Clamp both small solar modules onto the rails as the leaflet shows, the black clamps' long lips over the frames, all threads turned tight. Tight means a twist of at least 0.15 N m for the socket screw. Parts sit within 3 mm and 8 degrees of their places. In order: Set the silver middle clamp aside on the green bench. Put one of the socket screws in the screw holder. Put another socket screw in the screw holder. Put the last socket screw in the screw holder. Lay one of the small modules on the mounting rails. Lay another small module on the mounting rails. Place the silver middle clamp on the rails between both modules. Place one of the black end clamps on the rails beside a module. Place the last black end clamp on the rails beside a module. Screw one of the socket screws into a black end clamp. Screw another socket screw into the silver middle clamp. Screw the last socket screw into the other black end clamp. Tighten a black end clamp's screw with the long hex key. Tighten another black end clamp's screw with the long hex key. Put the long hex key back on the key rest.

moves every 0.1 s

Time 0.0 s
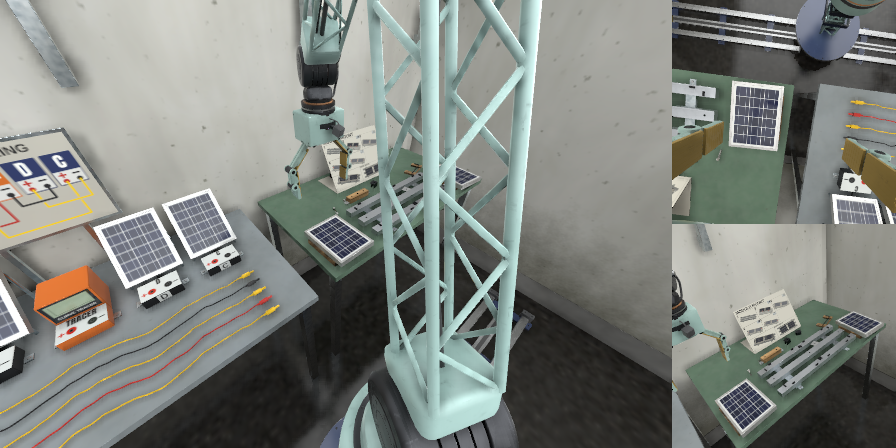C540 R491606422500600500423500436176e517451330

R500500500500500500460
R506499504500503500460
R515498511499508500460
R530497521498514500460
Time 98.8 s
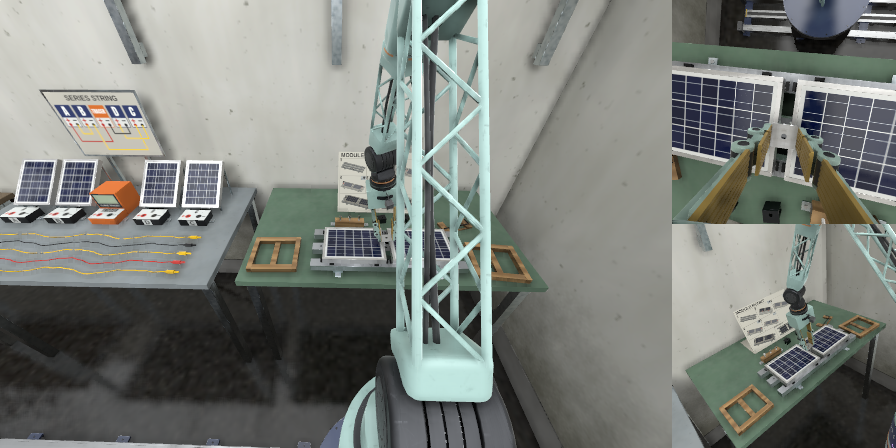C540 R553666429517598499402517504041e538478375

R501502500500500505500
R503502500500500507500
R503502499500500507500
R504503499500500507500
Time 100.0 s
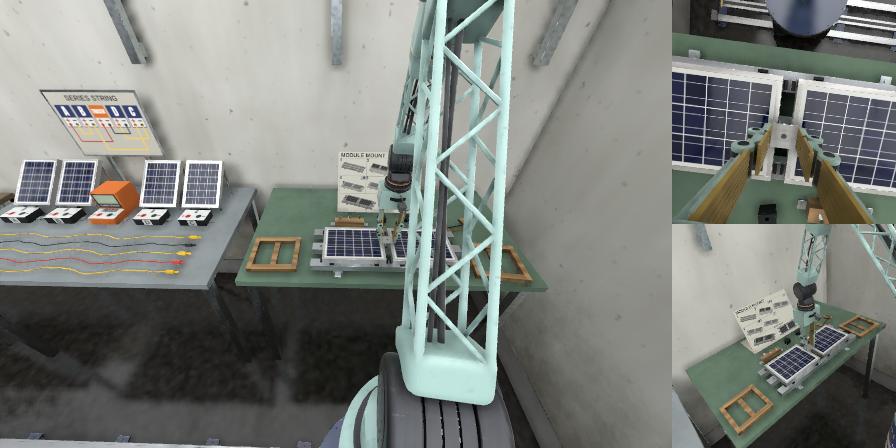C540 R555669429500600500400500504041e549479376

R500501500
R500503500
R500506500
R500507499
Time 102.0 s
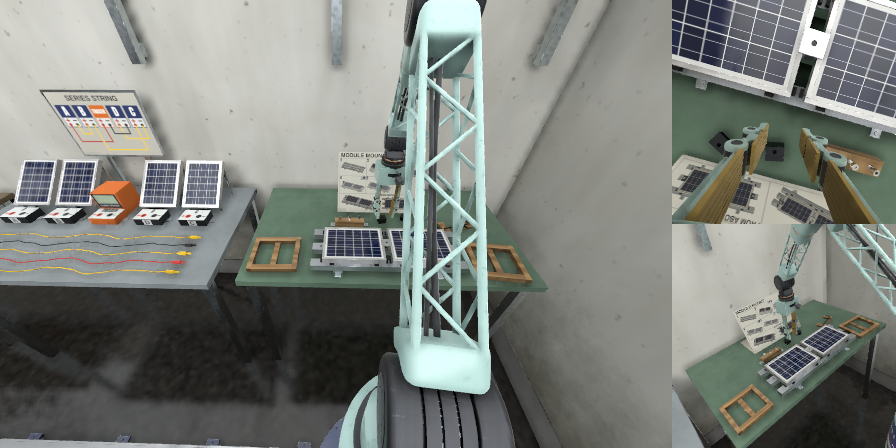C540 R558668472500600499401500488053e549497393

R503518541502495500500
R502516525501496500500
R501511512
hold
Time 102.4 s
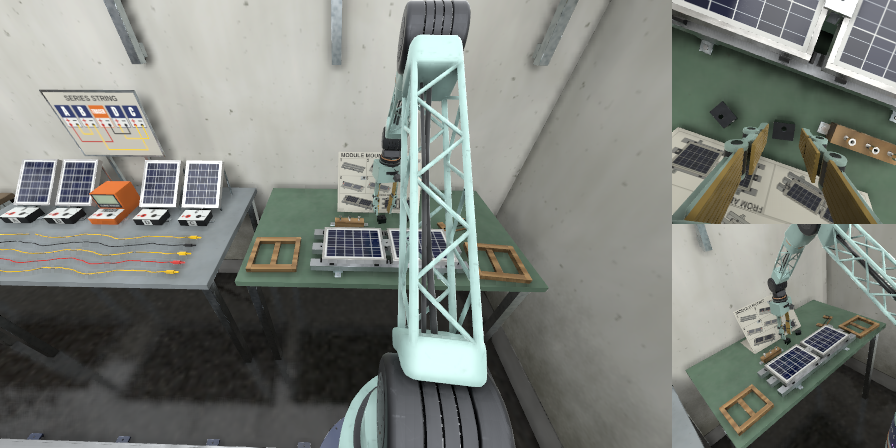C540 R559675484500600498402499482053e550508401

hold
hold
hold
hold
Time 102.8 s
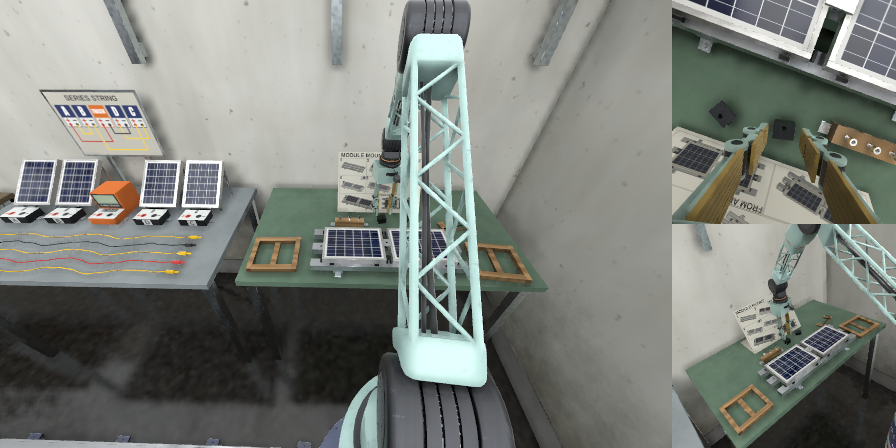C540 R559675484500600499402500482053e550507401

R500504501
R500509501
R500514500500499500500
R501516499
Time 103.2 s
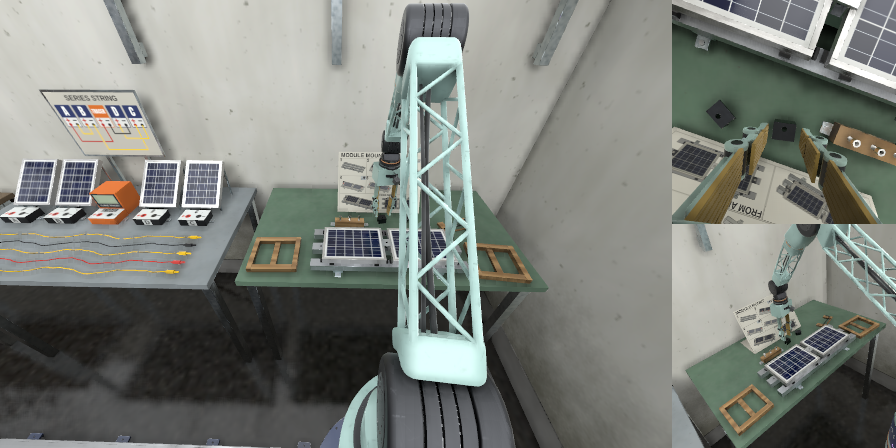C540 R559678484500600500402500482053e550509402

R501514499
R500508500
R500503500
hold
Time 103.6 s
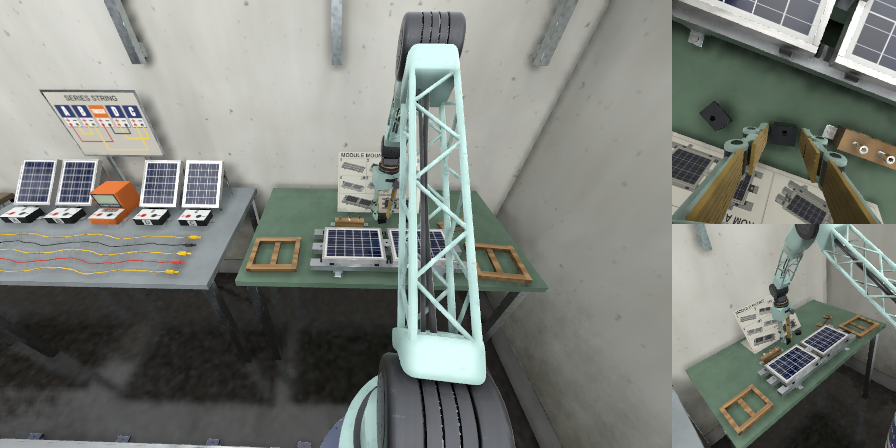C540 R559682484500600500402500481053e550511404

hold
R500500500500500500460
R500500500500500500460
R500500500500500500460
hold
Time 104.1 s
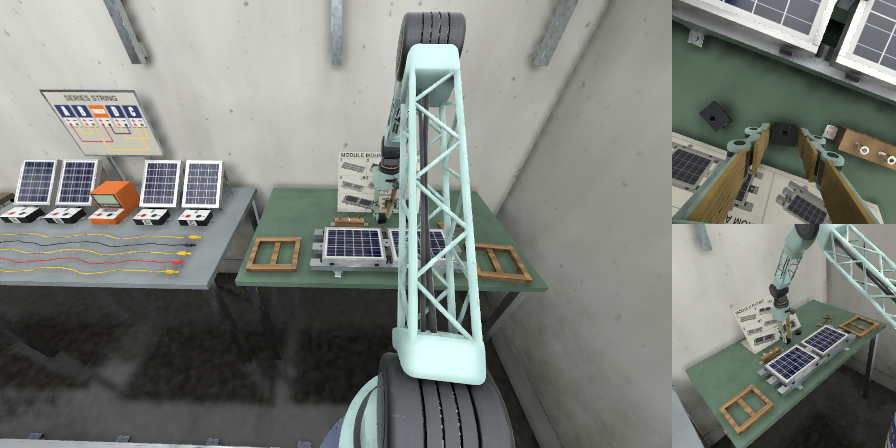C540 R559682484500600500402500481041e550511404

R500500500500500500460
hold
hold
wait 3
R501487499501497500500
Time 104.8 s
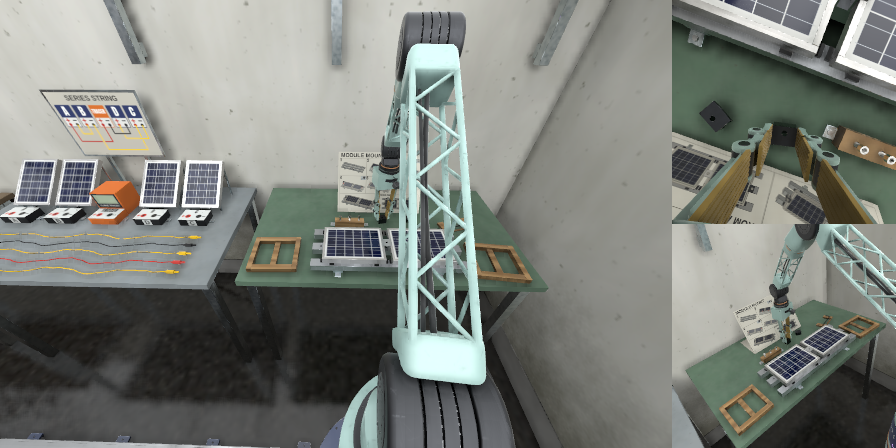C540 R559682484500600500402500481039e550511404

R504475496501492500500
R517466485501483500500
R531469474500476500500
R541472465500474500500
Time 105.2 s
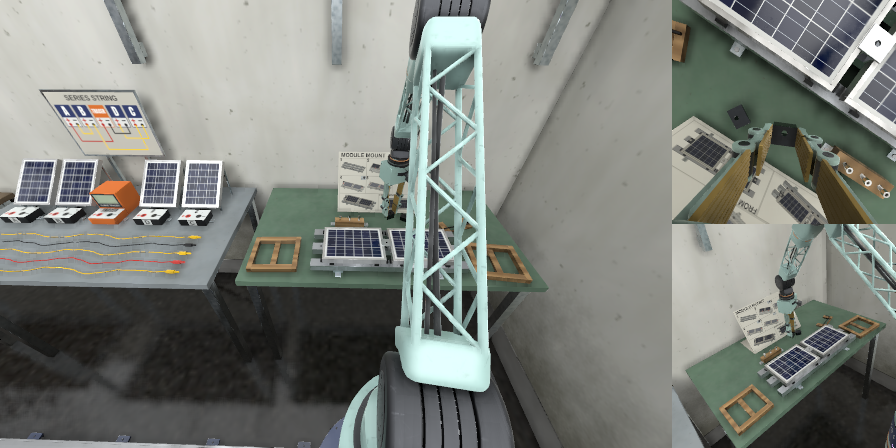C540 R568669476500600503411501455039e554500395

R544476462499475500500
R545482460498476499500
R546484459497477499500
R546486459498478499500
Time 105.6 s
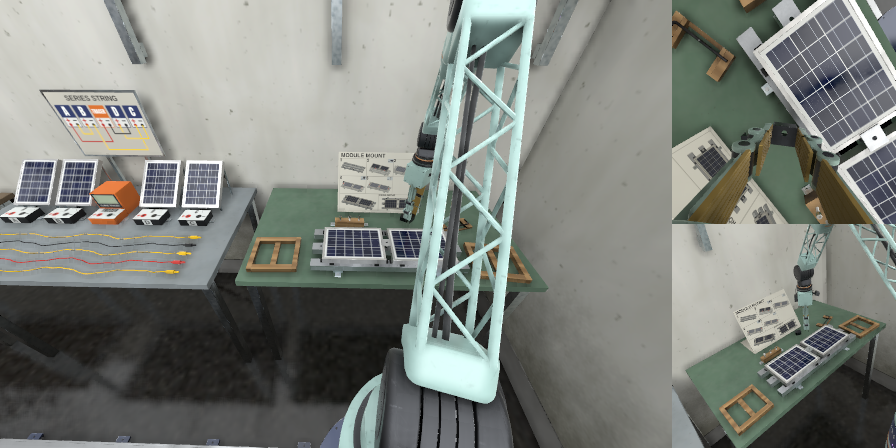C540 R588661459499600503432502427039e566489383

R547488460498478498500
R548490459498478498500
R548492459498478498500
R548496459498477499500
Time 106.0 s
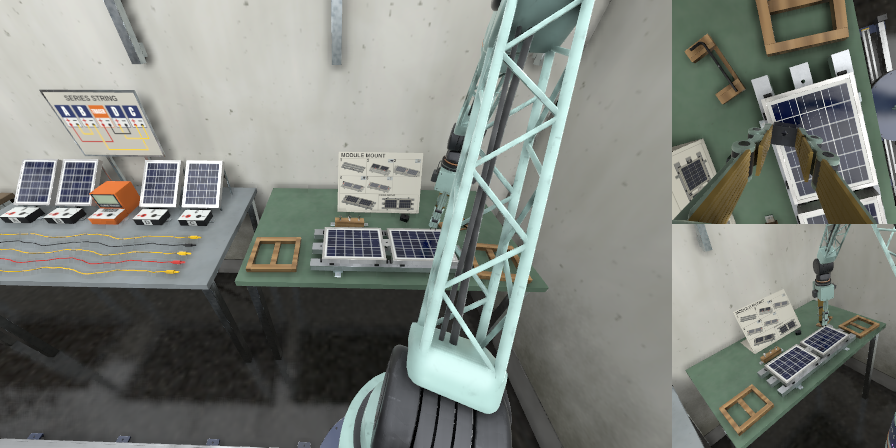C540 R608657442500600503460503408039e577482371

R546500460497476499500
R540509465497475499500
R531518472497475499500
R518520484498483498500
